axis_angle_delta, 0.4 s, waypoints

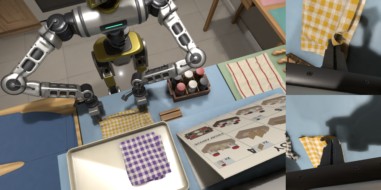R 363 -211 846, 43 0 -90, -90 0 -43, 2. L 378 26 847, 43 -8 -90, -90 -4 -42, 3. Base. Camera 713 -22 1849, -38 7 -92, 28 96 -4

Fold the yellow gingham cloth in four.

right position: -0.9 0.0 0.0; rotation: -0.54 0.61 -0.58 0.9; gripper: 0.0
left position: -0.7 0.1 0.0; rotation: 0.88 -0.01 0.48 0.2; gripper: 0.0
